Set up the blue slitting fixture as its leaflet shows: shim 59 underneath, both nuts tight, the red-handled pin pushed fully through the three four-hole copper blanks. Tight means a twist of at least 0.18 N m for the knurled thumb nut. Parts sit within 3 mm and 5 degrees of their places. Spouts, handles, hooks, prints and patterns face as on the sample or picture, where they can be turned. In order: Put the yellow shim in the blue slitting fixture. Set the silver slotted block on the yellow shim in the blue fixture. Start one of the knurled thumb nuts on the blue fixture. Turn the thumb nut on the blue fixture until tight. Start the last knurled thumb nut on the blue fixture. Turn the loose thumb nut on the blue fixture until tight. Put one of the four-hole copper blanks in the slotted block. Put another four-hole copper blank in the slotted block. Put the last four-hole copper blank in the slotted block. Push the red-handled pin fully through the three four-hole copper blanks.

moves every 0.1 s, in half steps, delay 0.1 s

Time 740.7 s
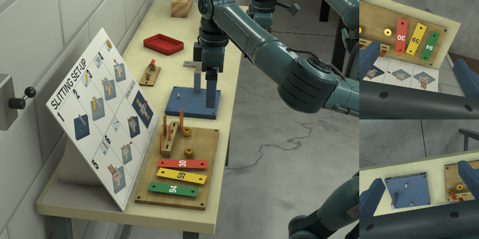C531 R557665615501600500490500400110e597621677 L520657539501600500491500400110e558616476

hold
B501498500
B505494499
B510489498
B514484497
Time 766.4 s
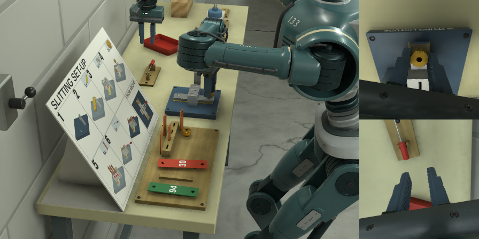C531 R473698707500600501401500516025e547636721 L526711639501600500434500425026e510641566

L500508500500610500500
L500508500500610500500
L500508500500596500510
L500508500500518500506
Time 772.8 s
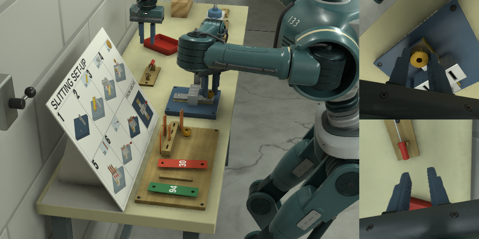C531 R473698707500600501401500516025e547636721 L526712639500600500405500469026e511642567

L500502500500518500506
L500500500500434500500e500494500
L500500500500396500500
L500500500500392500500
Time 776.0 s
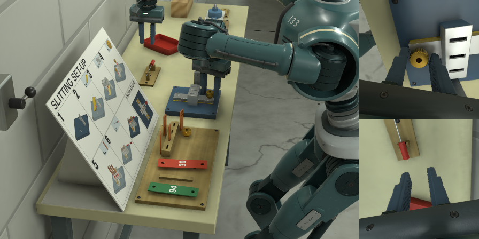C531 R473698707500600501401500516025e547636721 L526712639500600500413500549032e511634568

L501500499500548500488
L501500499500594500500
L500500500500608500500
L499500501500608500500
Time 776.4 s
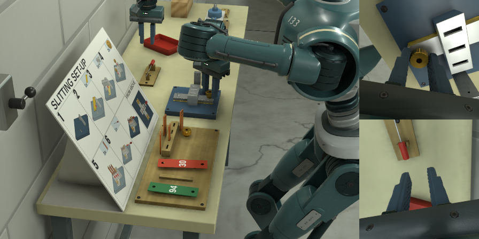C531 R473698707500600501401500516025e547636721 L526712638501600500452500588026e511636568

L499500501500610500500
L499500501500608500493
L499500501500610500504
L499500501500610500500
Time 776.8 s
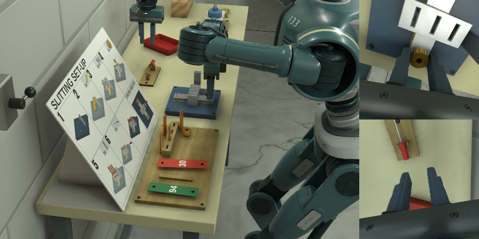C531 R473698707500600501401500516025e547636721 L526712638501600500533500594026e511638567

L499500501500608500500
L499500501500608500500
L499500501501610501500
L499500501501610501500e500498500
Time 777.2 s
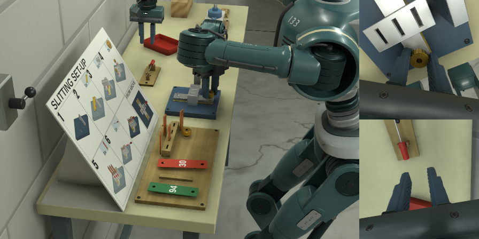C531 R473698707500600501401500516025e547636721 L526712638501600500587499549026e511639567

L499500501500610500500
L499500501501610501500
L499500501501610501500
L499500501500608500500
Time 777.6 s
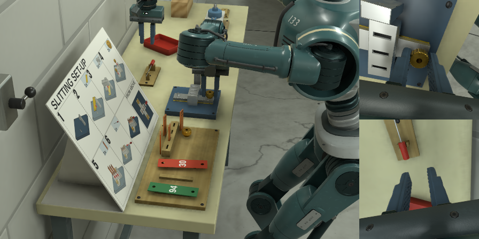C531 R473698707500600501401500516025e547636721 L526712638501600500595499468026e511640567

L500500503501608501500
L500500503501610501500
L501500501500610500500
L500500500500610500500
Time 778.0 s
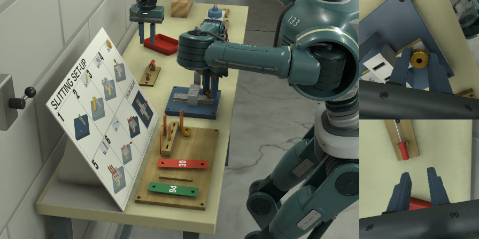C531 R473698707500600501401500516025e547636721 L526712638501600499540499409026e511641567

L500500500500610500500
L500500500500610500500
L500500500500610500500
L500500500500610500500
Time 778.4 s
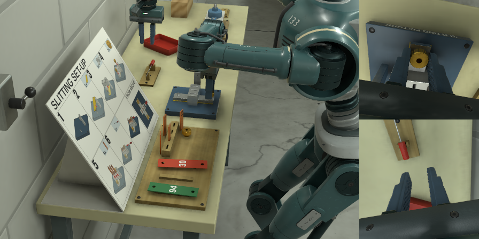C531 R473698707500600501401500516025e547636721 L526712638501600499459500409026e511642567

L500500500500610500500e500496500
L500500500500610500500
L500500500500608500500
L500500500500594500510
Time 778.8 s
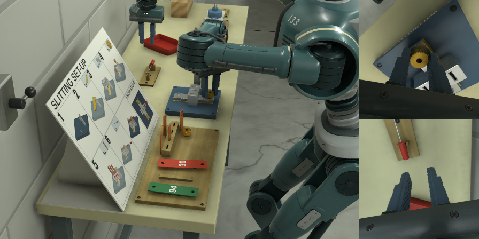C531 R473698707500600501401500516025e547636721 L526712639500600500405500469026e511641567

L500500500500516500506
L500500500500434500500
L500500500500398500500
L500500500500392500500
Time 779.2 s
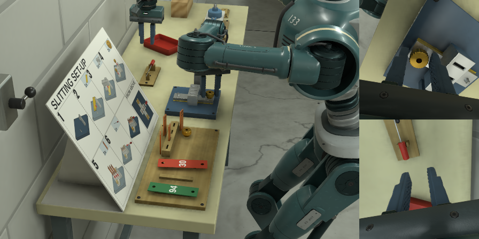C531 R473698707500600501401500516025e547636721 L526712638500600500407500463032e511642567

L500500500501390499500e500494497
L500500500501390499500
L500500500500390500500
L500500500500390500500
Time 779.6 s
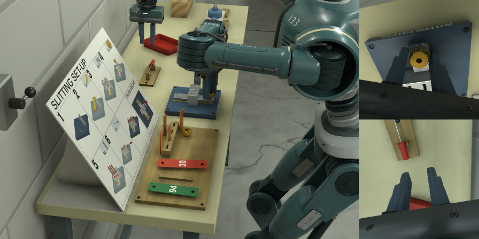C531 R473698707500600501401500516025e547636721 L526712638501600500465500406032e511641567

L500500500500392500500
L500500500500392500500
L500500500500390500500
L500500500500390500500e501492504
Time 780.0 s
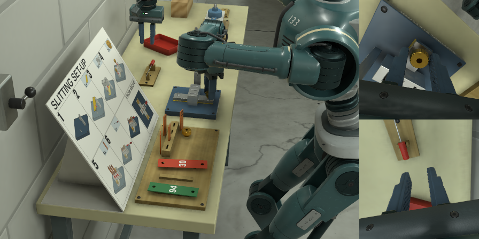C531 R473698707500600501401500516025e547636721 L526712638501600500545499411032e511641567

L500500500500392500500
L500500500500392500500
L500500500500390500500
L500500500500390500500
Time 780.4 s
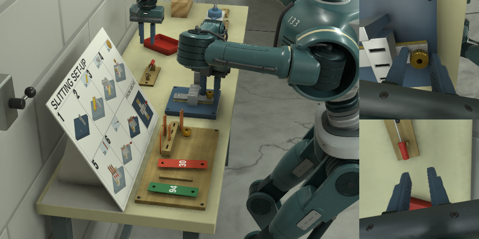C531 R473698707500600501401500516025e547636721 L526712639501600500596499474032e511640567

L500500500500392500500
L500500500500390500500
L500500500500390500500
L500500500500390500500e501486501
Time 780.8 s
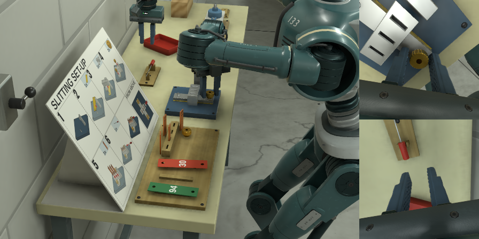C531 R473698707500600501401500516025e547636721 L526712639501600500584499554032e511639567

L500500500500390500500
L500500500500392500500
L500500500500392500500
L500500500500390500500
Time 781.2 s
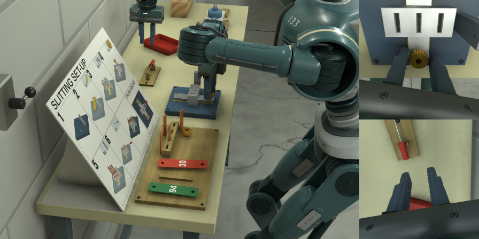C531 R473698707500600501401500516025e547636721 L526712639501600500517500599032e511637567

L500500500500390500500
L500500500500392500500
L500500500500392500500
L500500500500398500500
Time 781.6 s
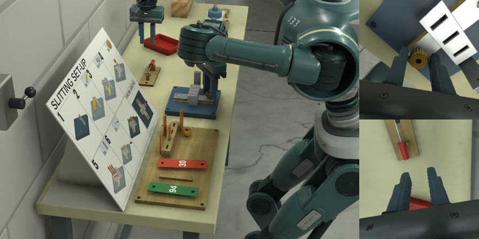C531 R473698707500600501401500516025e547636721 L526712639501600500439500579032e511636568

L500500500500436500500
L500500500500478500500
hold
hold
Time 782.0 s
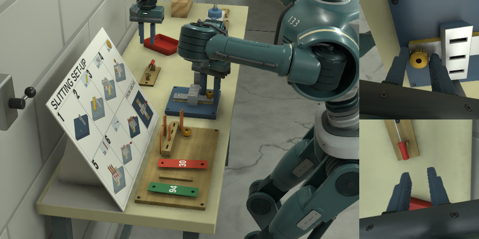C531 R473698707500600501401500516025e547636721 L526712638500600500413500550032e511636568

L500500500500546500488
L500500500500592500500
L500500500500608500500
L499500501500608500500
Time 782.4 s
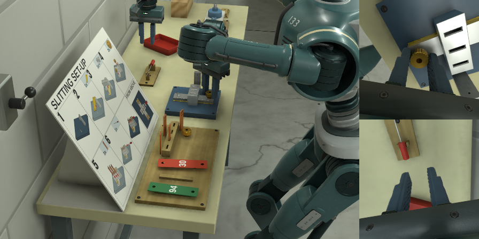C531 R473698707500600501401500516025e547636721 L526712638501600500443500582026e511637568

L499500501500608500493
L499500501500610500504
L499500501500610500500
L499500501500608500500e500498500
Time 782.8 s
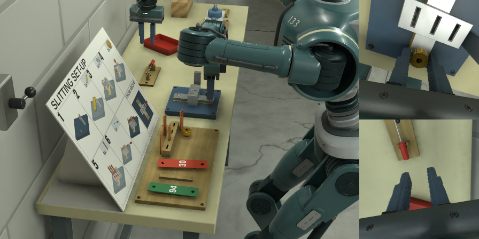C531 R473698707500600501401500516025e547636721 L526712638501600500533500594026e511639567

L499500501500610500500
L499500501500610500500
L499500501500610500500
L499500501501608501500
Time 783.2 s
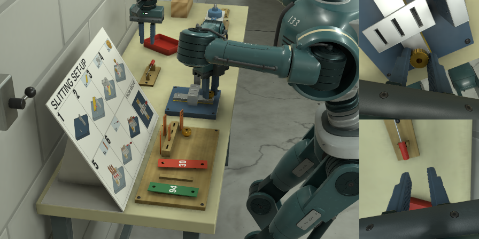C531 R473698707500600501401500516025e547636721 L526712638501600500592499539026e511639567

L499500501501610501500
L499500501500610500500
L500500503500610500500
L500500503501610501500
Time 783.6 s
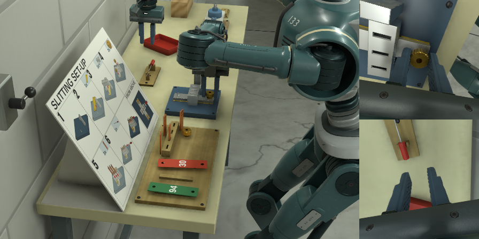C531 R473698707500600501401500516025e547636721 L526712638501600499595499468026e511640567

L500500503501608501500
L500500503500608500500
L501500501500610500500e500496500
L501500501500610500500
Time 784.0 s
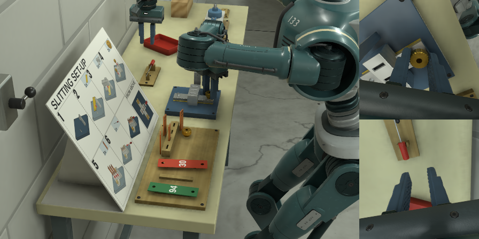C531 R473698707500600501401500516025e547636721 L526712638501600499531499405026e511641567

L501500501500610500500
L501500501500610500500
L500500500500610500500
L500500500500610500500
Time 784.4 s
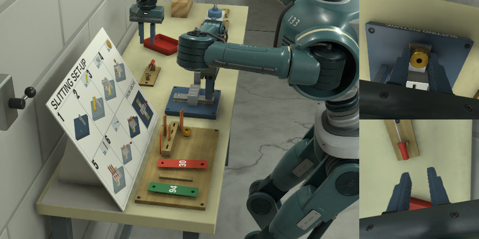C531 R473698707500600501401500516025e547636721 L526712638501600499459500409026e511641567

L500500500500608500500
L500500500500608500500
L500500500500610500500
L500500500500594500510
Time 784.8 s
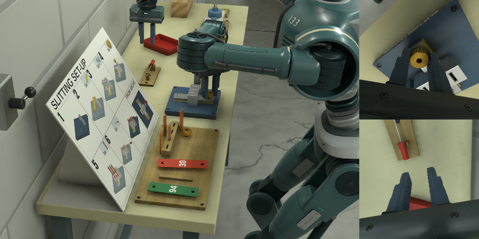C531 R473698707500600501401500516025e547636721 L526712639500600500402500479026e510642567

L500500500500516500506
L500500500500434500500
L500500500500398500500e500494500
L500500500500392500500
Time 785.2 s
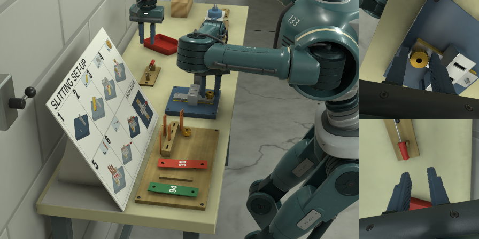C531 R473698707500600501401500516025e547636721 L526712639500600500407500463032e511642567

L500500500500390500500
L500502500501390499500
L500500500501390499500e500494497
L500500500500390500500
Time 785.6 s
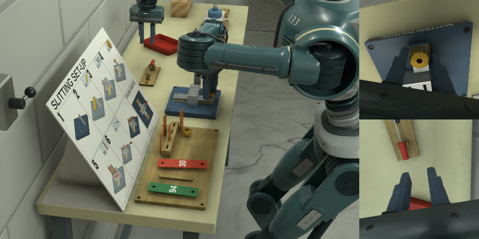C531 R473698707500600501401500516025e547636721 L526713638501600500475500403032e511641567

L500500500500392500500
L500500500500392500500
L500500500500390500500
L500500500500390500500
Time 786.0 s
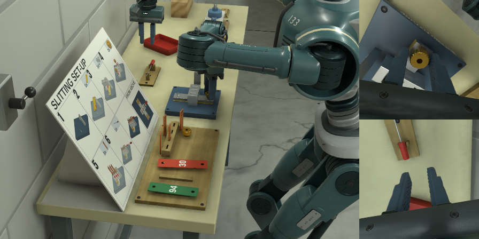C531 R473698707500600501401500516025e547636721 L526712639501600500555499416032e511641567

L500500500500392500500
L500500500500392500500e501492504
L500500500500390500500
L500500500500390500500
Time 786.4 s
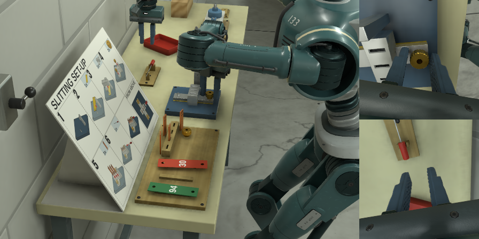C531 R473698707500600501401500516025e547636721 L526713639501600500597499474032e511640567

L500500500500390500500
L500500500500390500500
L500500500500392500500
L500500500500392500500
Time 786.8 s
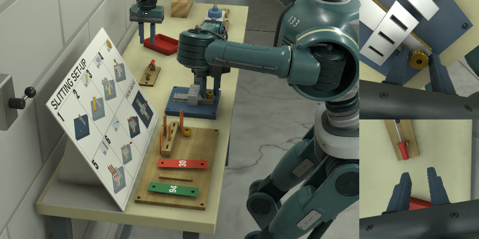C531 R473698707500600501401500516025e547636721 L526712639501600500584499554032e511639567

L500500500500390500500
L500500500500390500500e501486501
L500500500500392500500
L500500500500392500500
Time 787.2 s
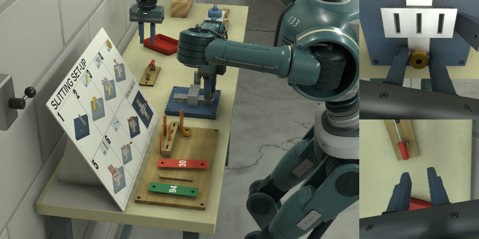C531 R473698707500600501401500516025e547636721 L526712639501600500517500599032e511637568

L500500500500390500500
L500500500500390500500
L500500500500390500500
L500500500500398500500
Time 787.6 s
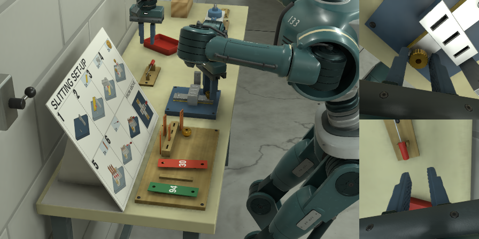C531 R473698707500600501401500516025e547636721 L526713639501600500430500572032e511636568

L500500500500438500500
L500500500500478500500
hold
hold
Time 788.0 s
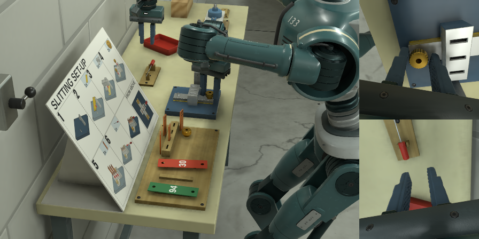C531 R473698707500600501401500516025e547636721 L526713639501600500413500549032e511636568

L500500500500548500488
L500500500500594500500
L500500500500608500500
L499500501500608500500
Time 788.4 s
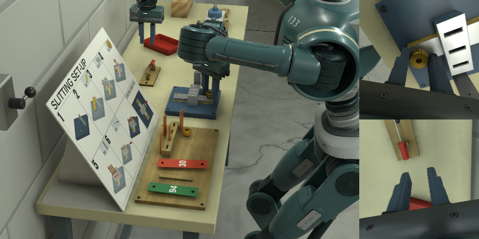C531 R473698707500600501401500516025e547636721 L526713638501600500443501582026e511637568

L499500501500608500500
L499500501500610500493
L499500501500610500504
L499500501500610500500
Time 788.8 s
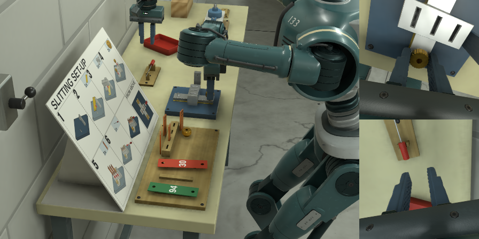C531 R473698707500600501401500516025e547636721 L526713638501600500523500597026e511639567

L499500501500610500500
L499500501500610500500e500498500
L499500501500610500500
L499500501500608500500
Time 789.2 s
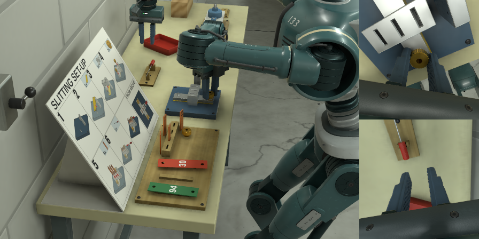C531 R473698707500600501401500516025e547636721 L526713638501600500587499548026e511639567

L499500501500608500500
L499500501500610500500
L500500503500610500500
L500500503500610500500
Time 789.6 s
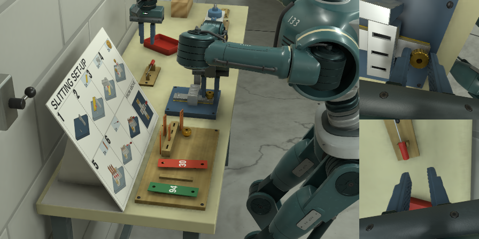C531 R473698707500600501401500516025e547636721 L526713638501600499591499458026e511641567

L500500503500610500500
L500500503500610500500
L501500501500610500500
L501500501500610500500
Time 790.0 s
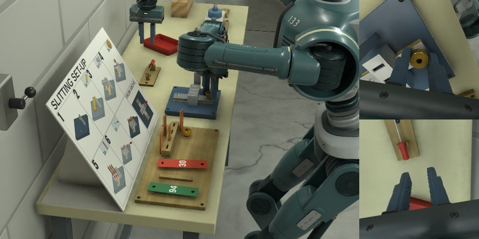C531 R473698707500600501401500516025e547636721 L526713638501600499540499408026e511642567

L501500501500608500500e500496500
L501500501500608500500
L500500500500610500500
L500500500500610500500
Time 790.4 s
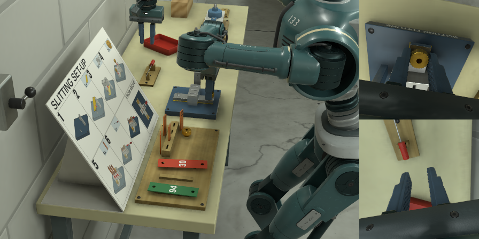C531 R473698707500600501401500516025e547636721 L526713638501600500459500409026e511641567

L500500500500610500500
L500500500500610500500
L500500500500608500500
L500500500500594500510
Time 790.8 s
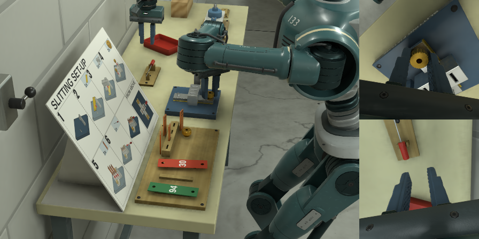C531 R473698707500600501401500516025e547636721 L526713639501600500405500469026e510642567

L500500500500518500506
L500500500500434500500
L500500500500398500500e501492504
L500500500500392500500
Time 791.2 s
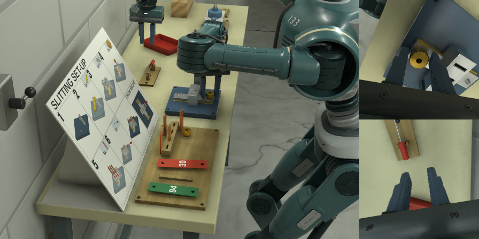C531 R473698707500600501401500516025e547637721 L526713639501600500407500463032e511642567

L500500500500390500500
R500498500 L500500500500390500500
L500500500500390500500
L500500500500390500500
